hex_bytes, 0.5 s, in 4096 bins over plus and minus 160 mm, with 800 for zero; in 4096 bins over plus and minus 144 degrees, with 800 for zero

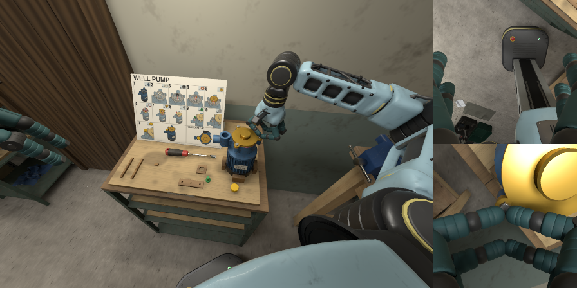R 160 384 376, 0 100 0, -73 0 69, 0, tips 19 -8 109, 19 9 110, -19 6 108, -19 -6 108. L -306 185 124, 0 100 0, 91 0 41, 112, tips 19 66 131, 19 -66 131, -19 -66 131, -19 66 131. Base. Head -24 49. Camera 1391, 0 75 66, 100 0 0

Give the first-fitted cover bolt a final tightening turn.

8097C47FF8008038C8FFF8008197E78007DA7DA8007D47E280082D7E0800800800800800800000800800800800800800800800800800800800800800800800800
